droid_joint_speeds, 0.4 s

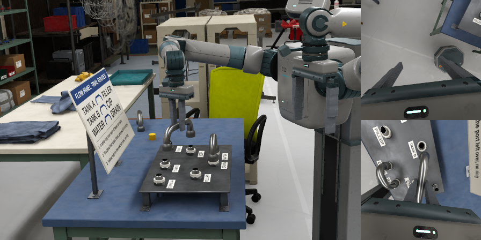R joints 103 32 -94 108 -79 89 39, 561 -120 182, -1 -1 -100, 59 -80 0, 24. L joints 2 117 12 106 120 -95 20, 422 531 349, 0 0 -100, 0 -100 0, 128. Torso joints 697. Base. Camera 1170 1548 725, -33 -90 -28, -93 36 -5

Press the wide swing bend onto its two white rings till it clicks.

[-0.02, -0.15, 0.00, -0.15, -0.02, 0.00, 0.07, 1.00, 0.00, 0.00, 0.00, 0.01, 0.00, 0.00, 0.01, 0.00, 0.000, 0.000, 0.000, 0.000]
